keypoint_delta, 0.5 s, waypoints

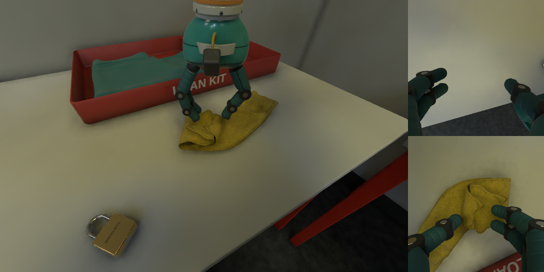R 14 186 251, -2 100 1, -100 -2 6, 39, tips 0 -28 145, 12 28 146, -12 27 146. L -371 59 20, -2 98 18, 99 -1 15, 78, tips 0 48 146, 12 -47 147, -12 -47 147. Base. Head -40 45. Camera 1047, 0 71 71, 100 0 0

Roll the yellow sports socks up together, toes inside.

R504504499501501500492499500t500499500i500500500m500501500 L500500500504500501495501499t500500500i500500500m500500500 B500500500
